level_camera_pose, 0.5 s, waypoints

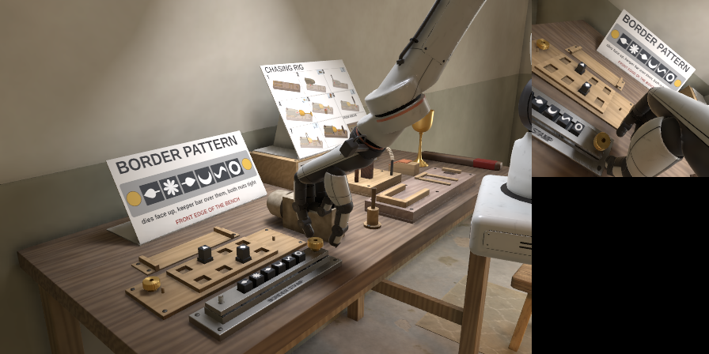R 99 354 797, 0 100 0, -72 0 70, 22, tips 22 36 177, 22 97 178, 9 61 105, -14 57 93, -30 55 85. Base. Camera 413, -1 29 96, 100 3 0
R525589449500600500428500570022t500500500i500500500m500500500r500500500l500500500 B500500500

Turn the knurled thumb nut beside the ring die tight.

R515589437500600500428500570020t503503499i499500500m500501499
